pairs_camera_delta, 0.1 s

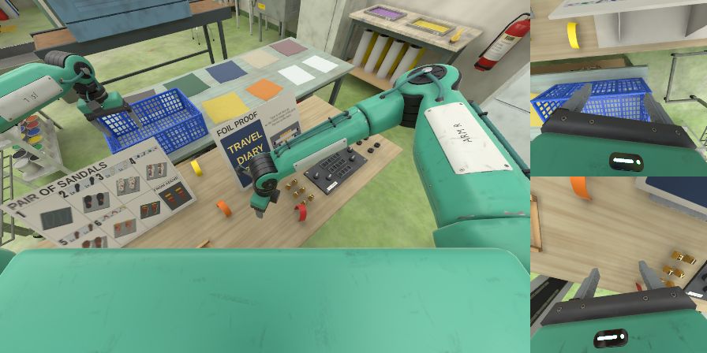R -1 100 623, 0 55 84, 40 -76 50, 74. L -517 -175 645, 0 55 84, -92 33 -22, 98. Base. Head 0 57. Camera 1507, 0 -54 -84

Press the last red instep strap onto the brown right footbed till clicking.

R: position x=+0 y=+0 z=+0 | L: position x=+0 y=+0 z=+0 | base forward=+33 left=-40 turn_left=-2.3
